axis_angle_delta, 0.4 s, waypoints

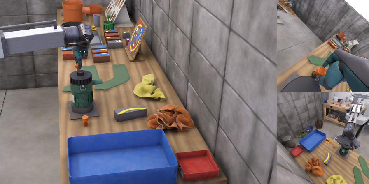R 635 388 213, -1 0 -100, -39 92 0, 8, tips 15 27 122, 15 67 123, 7 33 70, -8 29 64, -17 31 56. Base. Camera 982 -1387 990, -2 89 -46, 100 3 1

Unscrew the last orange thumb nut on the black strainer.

position: 0.0 -0.1 0.0; rotation: -0.03 -0.01 -1.00 3.8; gripper: 1.0; thumb: 0.1 -0.1 0.0; index: 0.0 0.2 0.0; middle: 0.0 0.0 0.1; ring: 0.1 0.0 0.0; little: 0.1 0.0 0.0
base: 0.0 0.0 0.0
